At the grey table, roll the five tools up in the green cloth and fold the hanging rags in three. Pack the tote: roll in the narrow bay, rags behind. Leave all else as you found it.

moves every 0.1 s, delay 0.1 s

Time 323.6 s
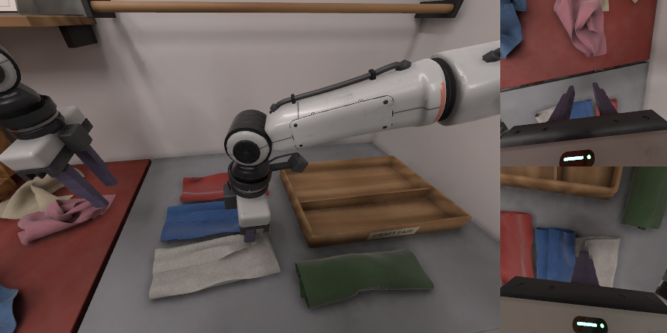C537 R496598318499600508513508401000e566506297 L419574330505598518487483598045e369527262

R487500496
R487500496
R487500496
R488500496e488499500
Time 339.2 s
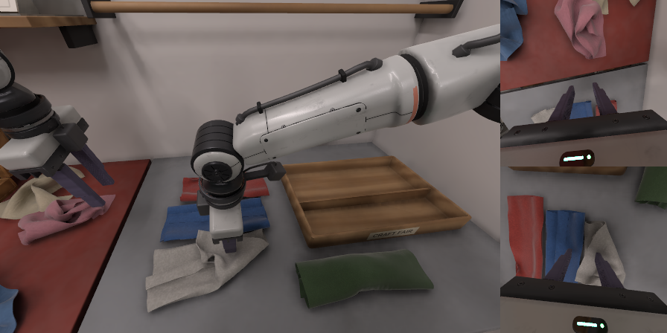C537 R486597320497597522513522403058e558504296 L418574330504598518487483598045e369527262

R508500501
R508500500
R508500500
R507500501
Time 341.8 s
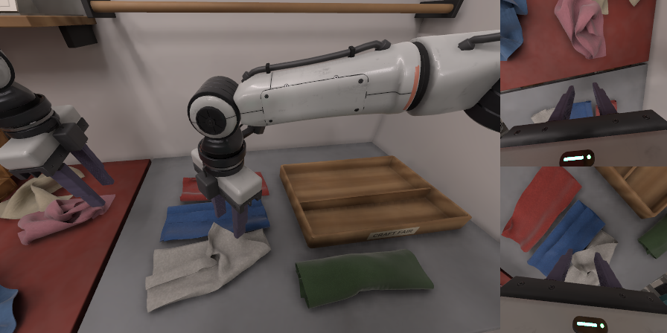C537 R486587320499600510570508429054e559507298 L418574330504598518487483598045e369527262

R492501501497483499500e492505502
R491501500498482499500e491506502
R491501501498482499500
R491501501497483499497
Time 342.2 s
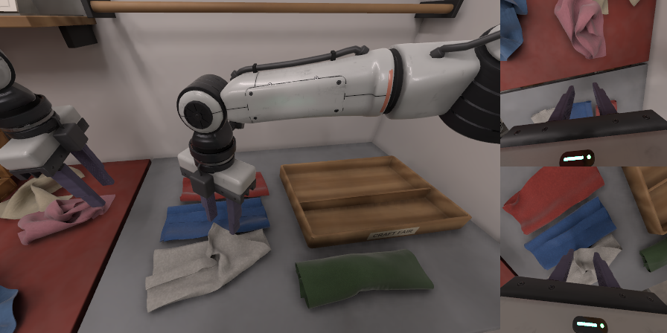C537 R482587320499600505587504451049e555509299 L418574330504598518487483598045e369527262

R492502501498485499500
R492502501498486499500
R493502501498489500500
R495502501499493500500
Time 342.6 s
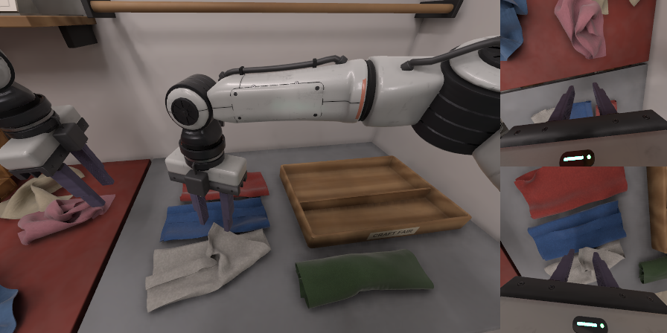C537 R478588321500600501596500473046e550513300 L418574330504598518487483598045e369527262

R498501500500496500500
hold
hold
R500504500
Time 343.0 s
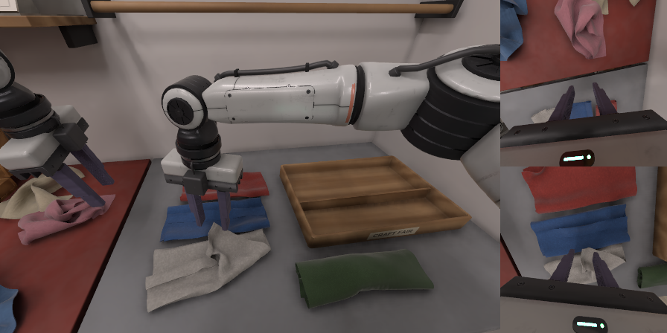C537 R477589321500600500598500480046e549514300 L418574330504598518487483598045e369527262

R500507500
R500509500
R501509500
R501509500
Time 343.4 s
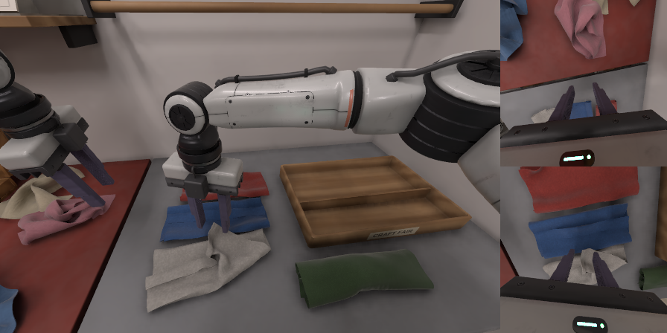C537 R477592321500600500598500480046e549516300 L418574330504598518487483598045e369527262

R502509500500500500496e501500500
R502509499
R501507499
R501505500
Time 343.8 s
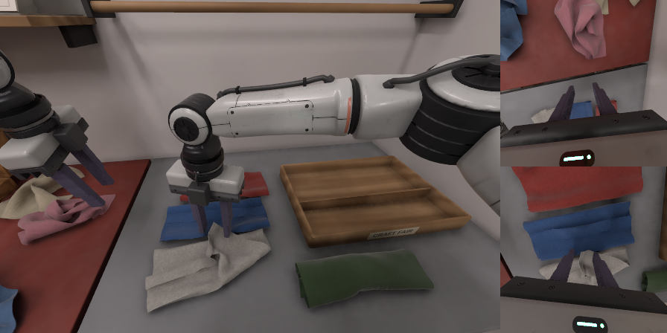C537 R478595321500600500598500480042e550517301 L418574330504598518487483598045e369527262

hold
hold
R500500500500500500494
hold
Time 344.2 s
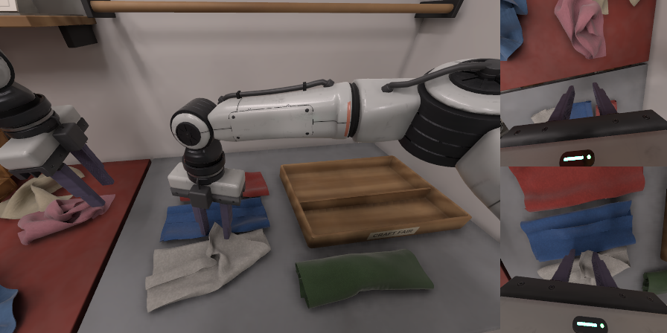C537 R478596321500600500598500480042e550517301 L418574330504598518487483598045e369527262

R500500499500500500493
R501500499
R501499500500500500493
hold
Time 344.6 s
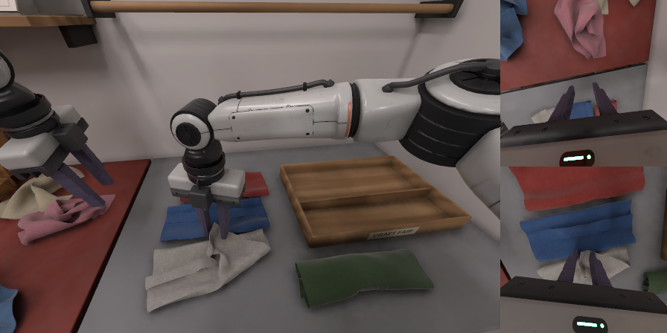C537 R478596321500600500598500480029e550517301 L418574330504598518487483598045e369527262

R501500500500500500493
hold
R501500500500500500494
hold
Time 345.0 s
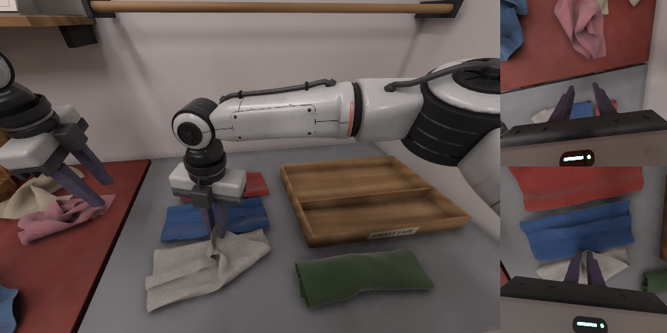C537 R479596321500600500598500480008e550517301 L418574330504598518487483598045e369527262

R500500500500500500497
hold
R500500500500500500506
hold
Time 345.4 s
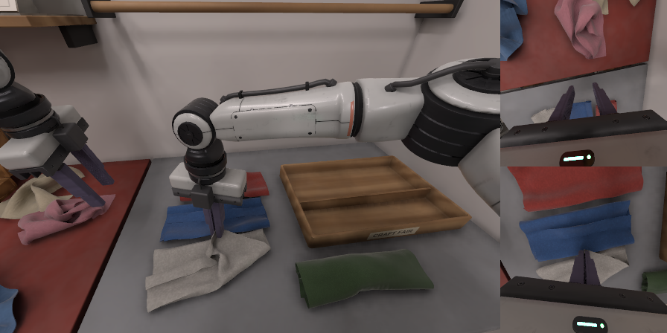C537 R479596321500600500598500480002e550517301 L418574330504598518487483598045e369527262

hold
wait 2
R500500500500500500497
hold
hold
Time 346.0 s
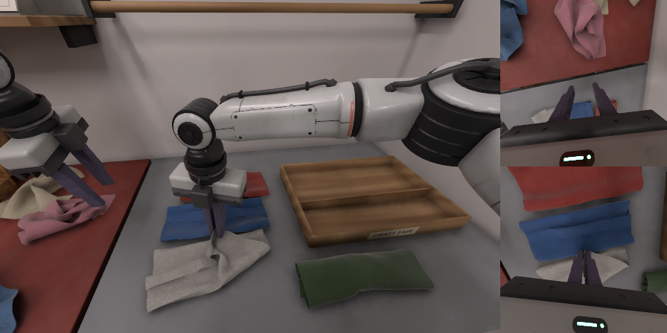C537 R479596321500600500598500480006e550517301 L418574330504598518487483598045e369527262

R501500500
hold
R500500500
R500500500500500500497
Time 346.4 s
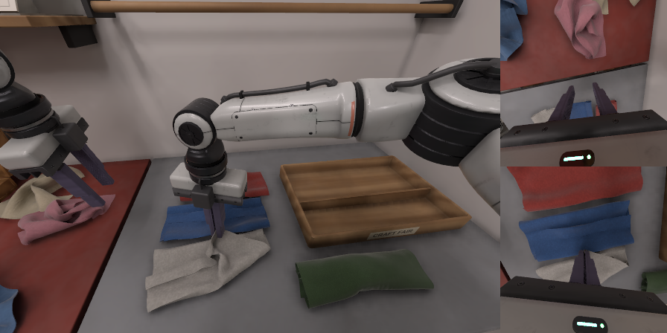C537 R479596321500600500598500480002e551517301 L418574330504598518487483598045e369527262

hold
hold
R500500500500500500504
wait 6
R501498500500503500500
R503495499500507500500
R506491499500510500500
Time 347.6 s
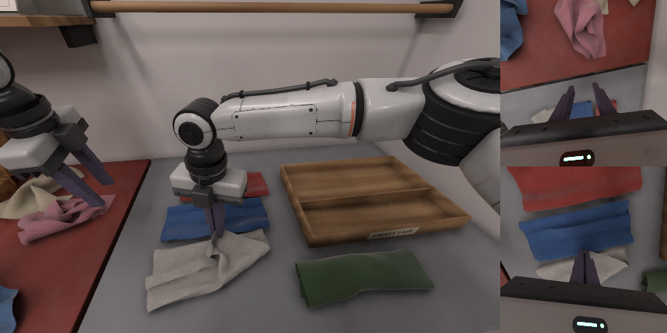C537 R479596321500600500597500477002e551516301 L418574330504598518487483598045e369527262

R508490498500512499500
R509490497499513499500
R509490497499513500500
R509491497500514500500
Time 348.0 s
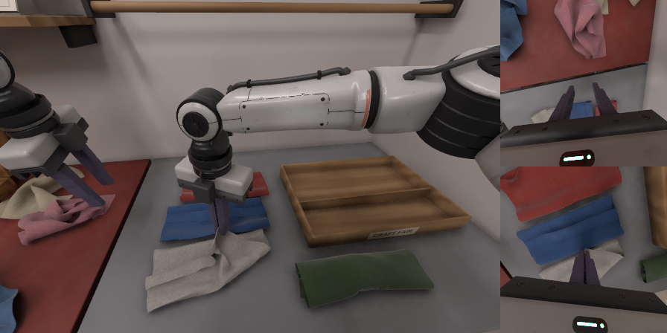C537 R482592320500600500592500462002e554514300 L418574330504598518487483598045e369527262

R510492496500514500500e510488496
R510493495500514500500
R510494494500513500500
R510494494500513499500
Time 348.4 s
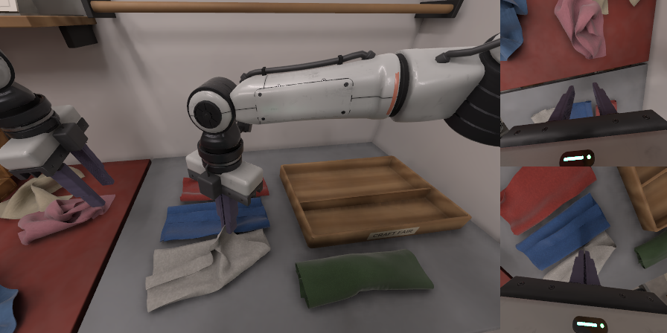C537 R487588318500600500582500443002e558510299 L418574330504598518487483598045e369527262

R511494494499513499500
R511495493499512500500
R510495492500512500500
R510495492500512500500
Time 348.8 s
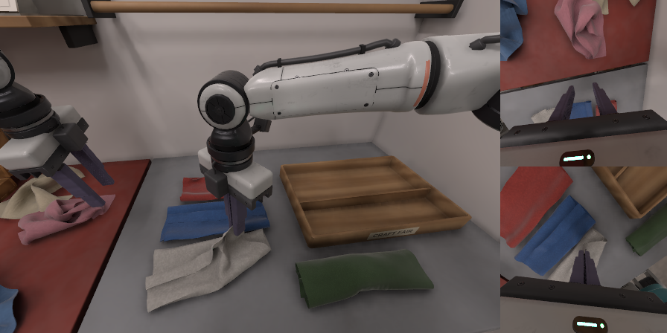C537 R491586315500600500570500428002e563507297 L418574330504598518487483598045e369527262

R510496492500512500500
R509497491500512500500e509490494
R509497491500512500500
R509497490499512499500
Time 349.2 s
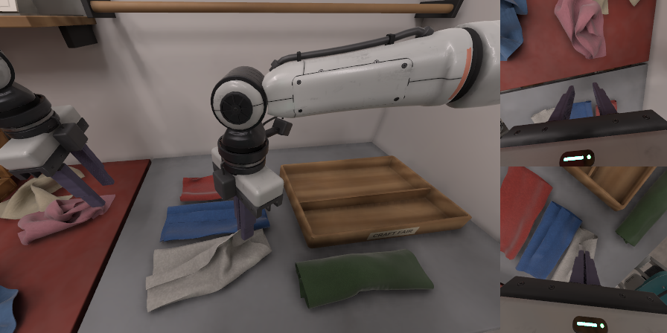C537 R495584311500600500555500417002e568503295 L418574330504598518487483598045e369527262

R509498490499512500500
R508498490500511500500
R507498489500511500500
R507498488500511500500
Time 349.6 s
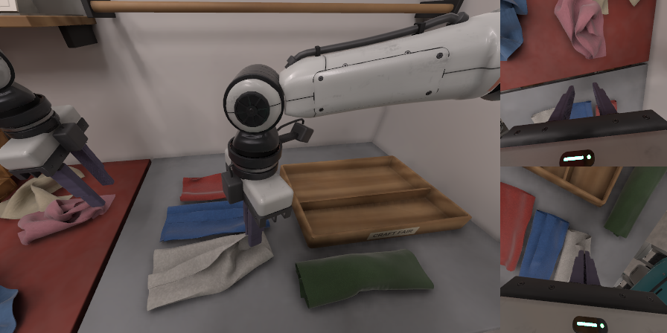C537 R499583307500600500539500408002e572501293 L418574330504598518487483598045e369527262

R507498488500510500500
R507498489499509499500
R506499489499509499500
R506499489500508500500e505492494
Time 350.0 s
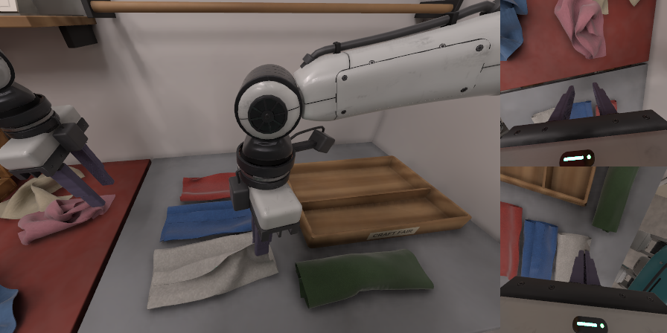C537 R502582302500600500525500403002e575498291 L418574330504598518487483598045e369527262

R505499490500506500500
R503500493500505500500
R502501495500504500500
hold
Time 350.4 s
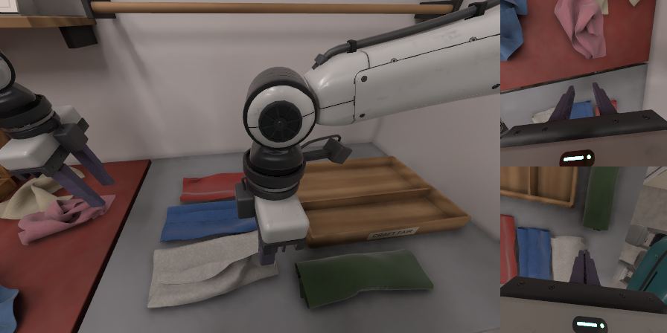C537 R504582298500600500514500401002e577496289 L418574330504598518487483598045e369527262

hold
R500500500
hold
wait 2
R500500503499500500500
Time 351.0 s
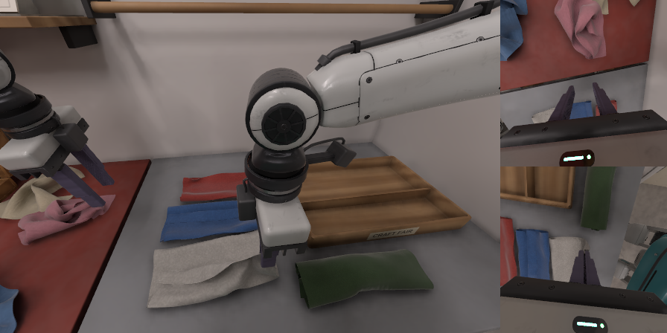C537 R505582297500600500513500401002e577496289 L418574330504598518487483598045e369527262

R500500506498500500500
R500501509497500500500
R500501511496500500500
R500502512495500499500
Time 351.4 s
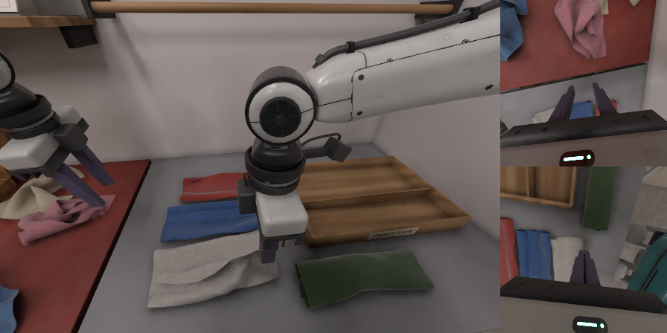C537 R505582300500600496513496401002e577499291 L418574330504598518487483598045e369527262

R500502511495500499500
R500503511495500500500
R500503511495500500500
R500504511495500499500
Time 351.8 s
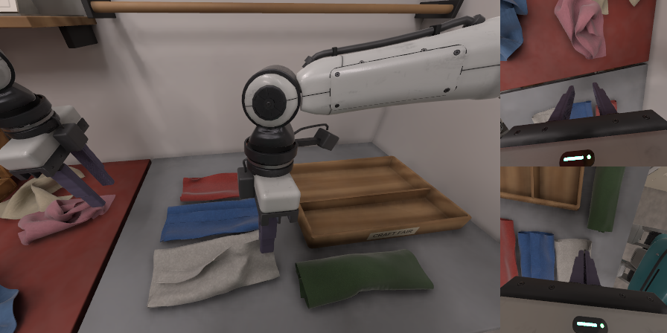C537 R505583305501599489513489402002e575502293 L418574330504598518487483598045e369527262

R500505511495500499500e491507505
R500506510495500499500
R500506509494500499500
R499507509494500499500
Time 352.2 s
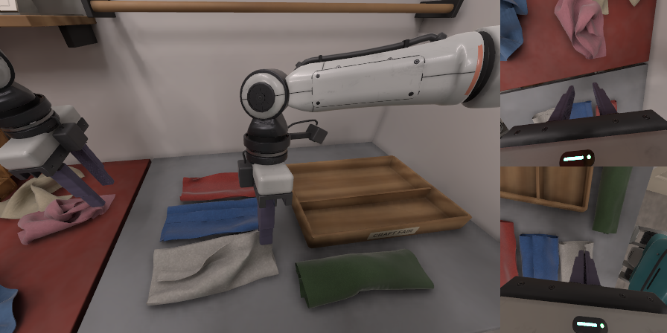C537 R505585309502598481513481403002e572505296 L418574330504598518487483598045e369527262

R499508509494500499500
R500508508494500499500
R500508508494501499500
R500508508493500499500
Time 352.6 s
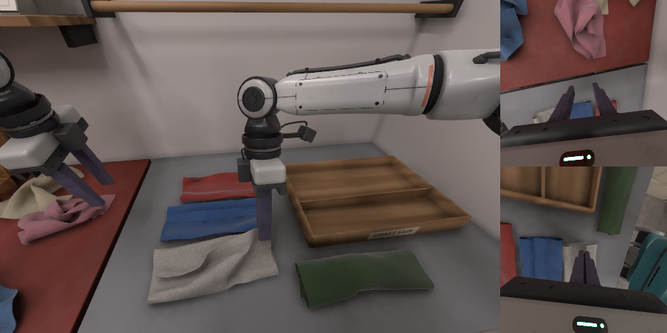C537 R504588313504596471513471405002e568511299 L418574330504598518487483598045e369527262

R499508507493500499500
R499509507493500499500
R500509507493500499500
R500508506493500499500
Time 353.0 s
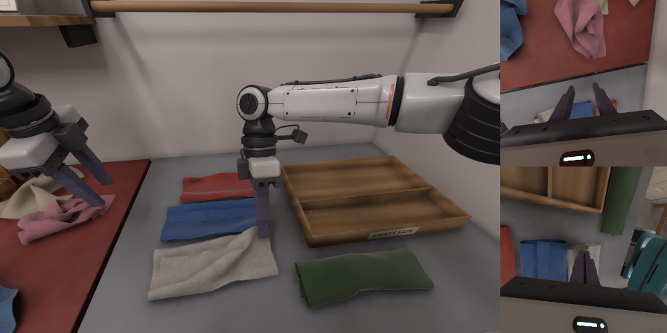C537 R504592316505592461512461409002e562518301 L418574330504598518487483598045e369527262

R500507504494500499500
R500506503495500500500
R500504502496500500500
R500502501
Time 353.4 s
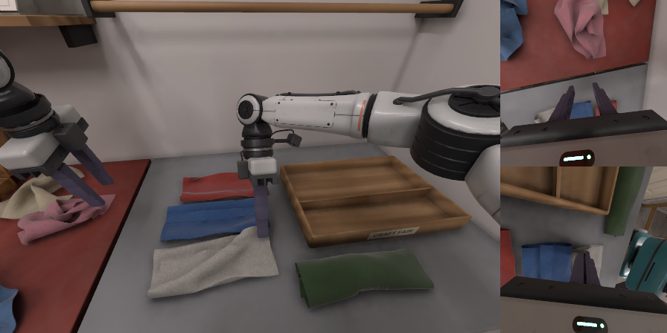C537 R504595318506588452512452413002e557524303 L418574330504598518487483598045e369527262

hold
hold
hold
hold
hold
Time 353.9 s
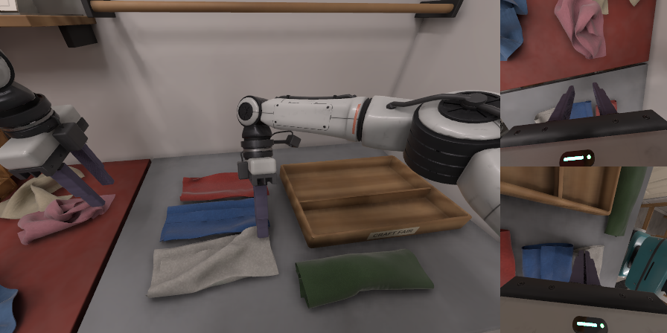C537 R504595319506587451512450414002e556525303 L418574330504598518487483598045e369527262

R500501502499500499500
R500502503498500499500
R499502503497500499500
R500502503498500500512
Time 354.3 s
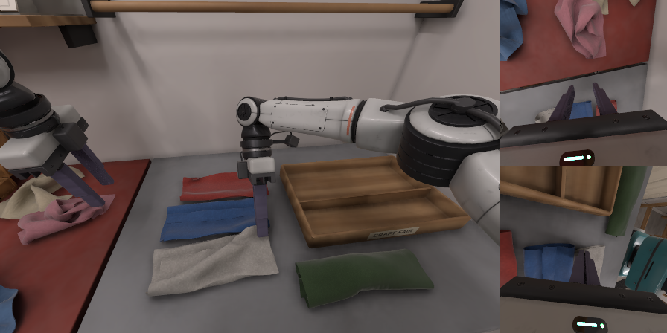C537 R504596319507586449511448415002e554526303 L418574330504598518487483598045e369527262

R500502504499500500500
R500501506
hold
hold
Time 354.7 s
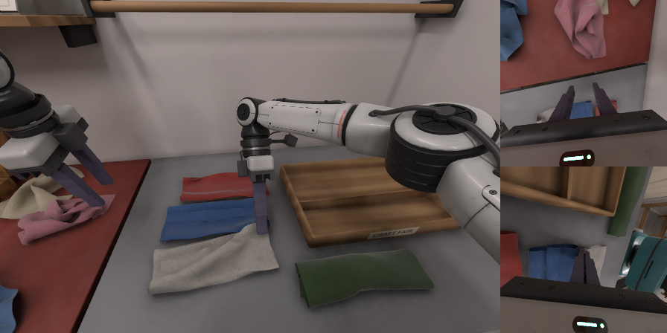C537 R504596322507585448511447416010e551528303 L418574330504598518487483598045e369527262

hold
hold
R499498503
R499497506501500500503
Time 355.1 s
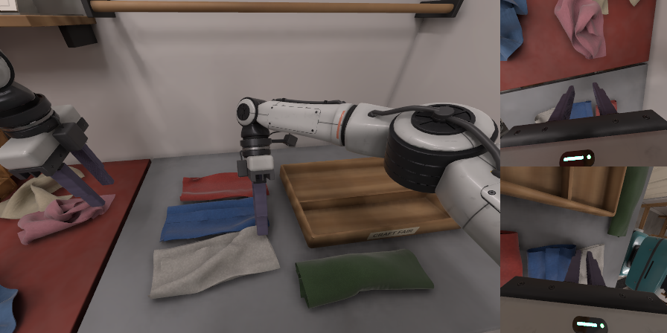C537 R504596322507585448511447416014e550528303 L418574330504598518487483598045e369527262

R499494508502500500500
R499490509503500500500e496492498
R500488507505500501500e503485499
R501488505506500501503
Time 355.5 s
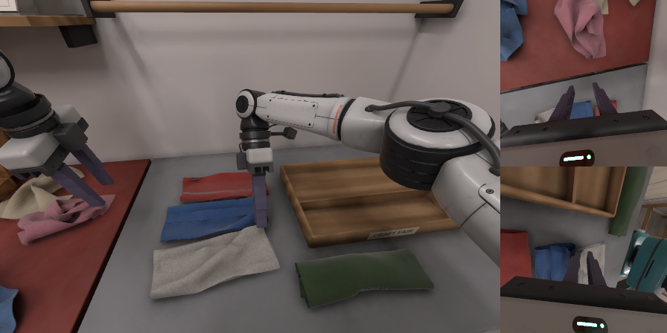C537 R504593325507587451511450414017e548527303 L418574330504598518487483598045e369527262

R503487503507500501500
R503487502507500501503
R504487501507500501500
R505488500507500501504
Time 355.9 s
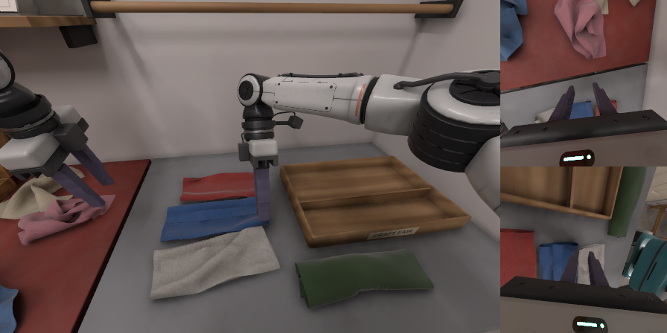C537 R505587326505592462512461409023e556518301 L418574330504598518487483598045e369527262

R506488499506500501500
R506488498505500501504
R507489497505500501500
R508490496505500501504
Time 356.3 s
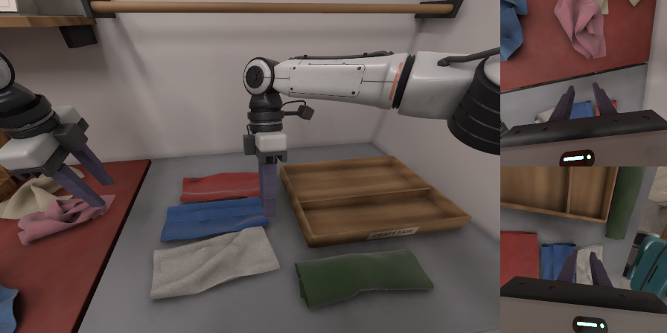C537 R507582326504595469512469406031e562513300 L418574330504598518487483598045e369527262

R509491495505500500500e516485492
R509492495505500500503
R508493495503500501500
R507494495502500501500
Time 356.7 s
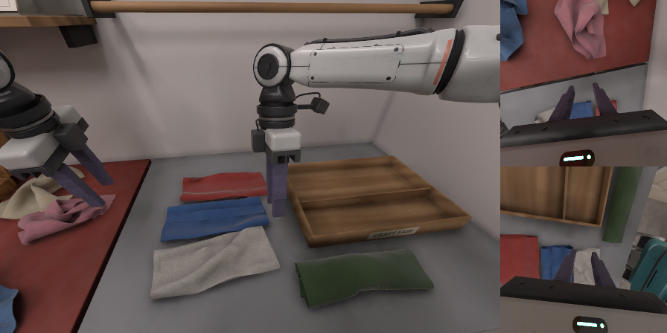C537 R512578323503597477513477404038e571506296 L418574330504598518487483598045e369527262

R505495496502500500500
R504497497
R503499499501500500500
R501500500500500500503
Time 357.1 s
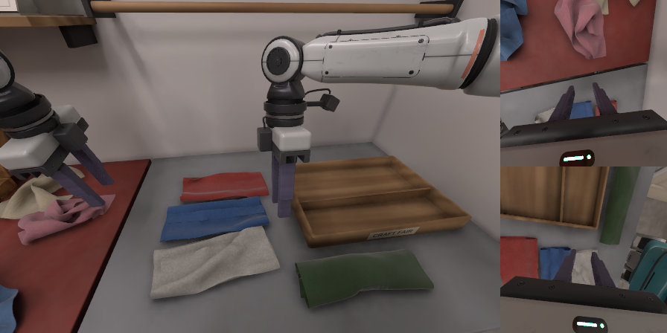C537 R514577322503598480513479403038e574505295 L418574330504598518487483598045e369527262

hold
hold
hold
hold
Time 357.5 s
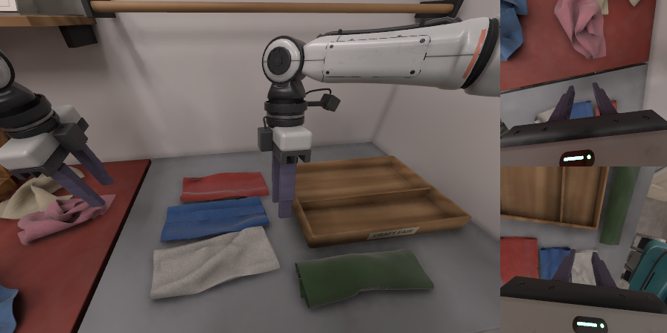C537 R513577322503598479513479403041e574505295 L418574330504598518487483598045e369527262

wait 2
R505499498501500500503
R511499496502500500510
R517498493504500501500
R520498492504500501506e526493488
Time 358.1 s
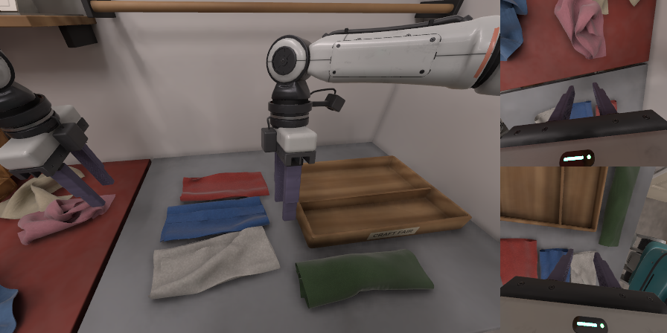C537 R516577321503598481513480403051e577504294 L418574330504598518487483598045e369527262

R522499491504500501500e525493487
R522499490503500500506
R521499489503500500500
R521500489504500500506
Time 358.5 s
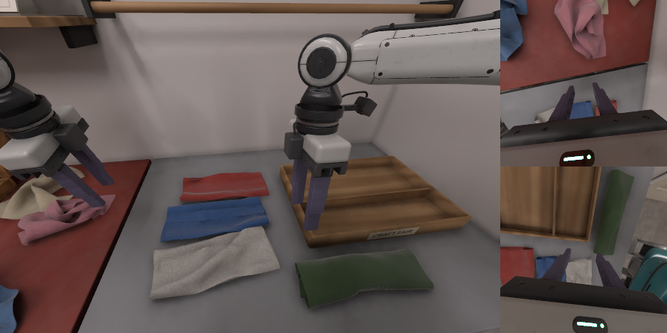C537 R525576317502599487513487402063e588502288 L418574330504598518487483598045e369527262

R521500489503500500500
R521500489503500500504
R521500488503500500500
R520501487503500500504e522500482
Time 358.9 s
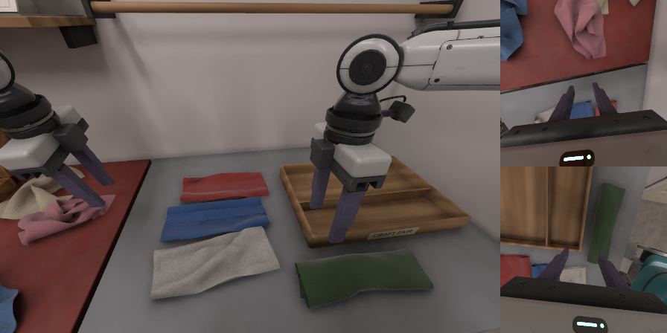C537 R535576312501600493513493401073e602503280 L418574330504598518487483598045e369527262

R519503487503500500500e521501482
R519504487503500500504e521504482
R519506487502500500500e520507483
R518508487502500500500e519508483
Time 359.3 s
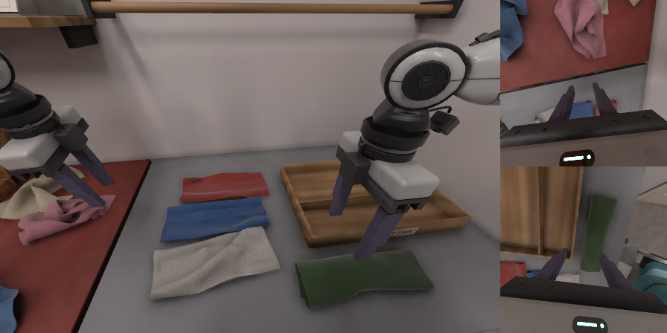C537 R544578306500600498513498401081e611504272 L418574330504598518487483598045e369527262

R515512488
R512515489501500500500
R507518493
R504517497
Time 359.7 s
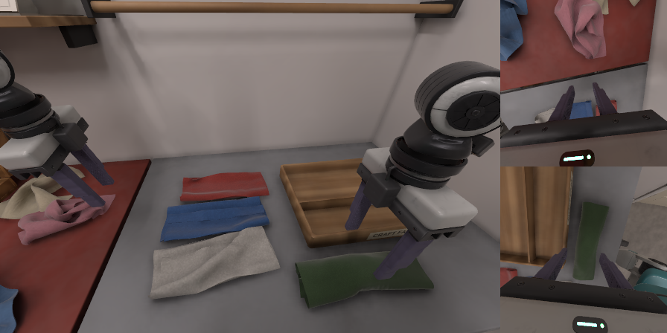C537 R550582301500600500513500401081e616508267 L418574330504598518487483598045e369527262

R502514499
R501511499
R500506499
hold
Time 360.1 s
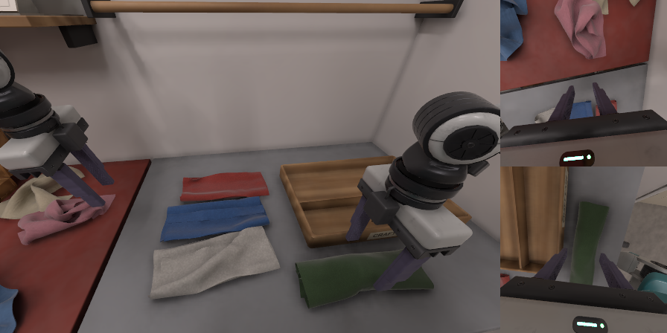C537 R551589300500600500513500401081e618511268 L418574330504598518487483598045e369527262

hold
R500504500
R500509499
R500512498
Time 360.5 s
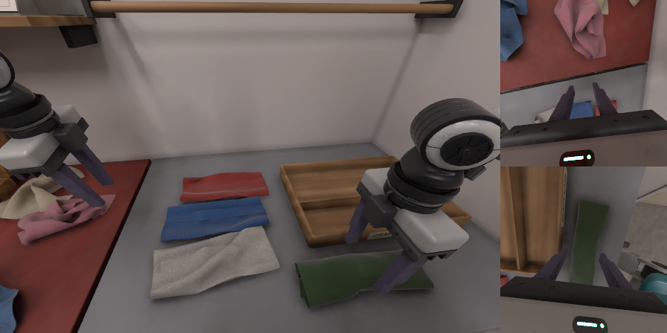C537 R551590300500600500513500401081e618511268 L418574330504598518487483598045e369527262

R500511499
R500511500e499501502
R500511500e499501502
R500511500e499504503
